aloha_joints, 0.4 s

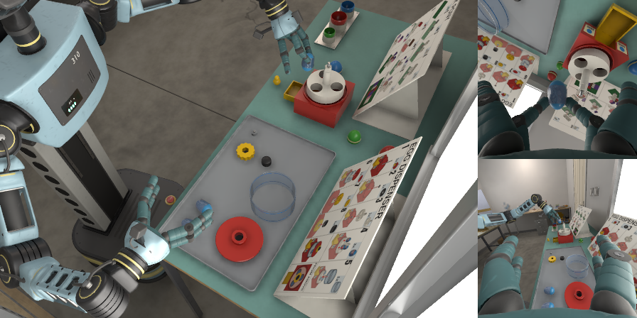R joints 39 45 -4 84 -54 83 -141, 532 -243 331, 21 98 -7, 97 -22 -13, 112, tips 19 -66 131, 19 66 131, -19 66 131, -19 -66 131. L joints 70 55 -49 85 76 -75 -56, 637 307 234, 56 -25 -79, -8 93 -35, 112, tips 19 92 115, 19 -93 114, -19 -19 131, -19 20 131. Torso joints 653. Base. Camera 822 -546 1061, -24 50 -83, 94 34 -7
[1.224, 0.966, -0.861, 1.492, 1.334, -1.304, -0.979, 1.00, 0.019, 0.092, 0.115, 0.019, -0.093, 0.114, -0.019, -0.019, 0.131, -0.019, 0.020, 0.131, 0.674, 0.792, -0.074, 1.459, -0.946, 1.456, -2.460, 1.00, 0.019, -0.066, 0.131, 0.019, 0.066, 0.131, -0.019, 0.066, 0.131, -0.019, -0.066, 0.131, 0.653, 0.000, 0.000, 0.000]

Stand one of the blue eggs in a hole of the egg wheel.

[1.315, 0.840, -0.883, 0.968, 1.392, -1.326, -2.004, 1.00, 0.019, 0.092, 0.115, 0.019, -0.094, 0.114, -0.019, -0.008, 0.127, -0.019, 0.008, 0.127, 0.674, 0.792, -0.073, 1.460, -0.945, 1.456, -2.460, 1.00, 0.019, -0.066, 0.131, 0.019, 0.066, 0.131, -0.019, 0.066, 0.131, -0.019, -0.066, 0.131, 0.653, 0.000, 0.000, 0.000]
